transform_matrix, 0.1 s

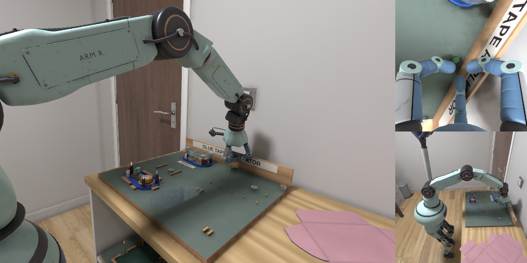R 705 16 59, 26 17 -95, 97 -6 25, 20, tips 0 -19 133, 16 8 132, -16 7 132. Base. Camera 15 -418 357, 72 66 -23, 68 -73 4
matrix: 0.012 0.966 0.258 0.705 0.984 -0.057 0.167 0.016 0.176 0.252 -0.952 0.059; gripper: 0.020; thumb: 0.000 -0.019 0.133; index: 0.016 0.008 0.132; middle: -0.016 0.007 0.132
base: 0.000 0.000 0.000

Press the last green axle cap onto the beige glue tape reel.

matrix: 0.009 0.966 0.258 0.706 0.984 -0.054 0.168 0.016 0.177 0.252 -0.951 0.037; gripper: 0.021; index: 0.016 0.009 0.132; middle: -0.016 0.009 0.133
